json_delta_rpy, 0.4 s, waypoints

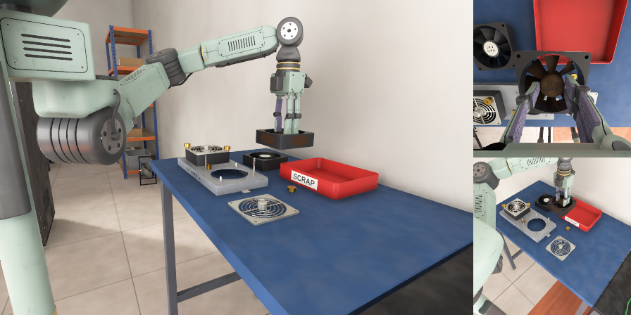R 706 -105 165, -2 0 -100, -25 -97 1, 45. Base. Camera 95 -542 255, 68 70 -24, 72 -69 1

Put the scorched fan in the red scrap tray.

{"arm": {"position": {"x": 78.7, "y": -73.2, "z": -3.3}, "rotation": {"roll": -0.1, "pitch": -0.5, "yaw": 0.0}, "grip": 0.30}, "base": {"forward": -0.1, "left": 0.2, "turn_left": 0.0}}
